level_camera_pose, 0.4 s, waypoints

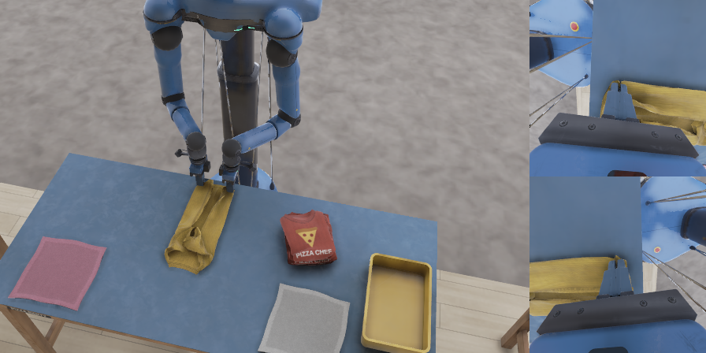R -245 1668 1363, 1 100 -9, 20 9 98, 3. L -118 1668 1329, -5 100 -8, -22 -9 -97, 3. Base. Camera 1691, 1 77 64, 100 -1 0
R439917591501600491520509598003 L470917582495600492478491403003 B500500500

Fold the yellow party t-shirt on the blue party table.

R438905585498598478520522596000 L469905576493598479479478405000 B499500500
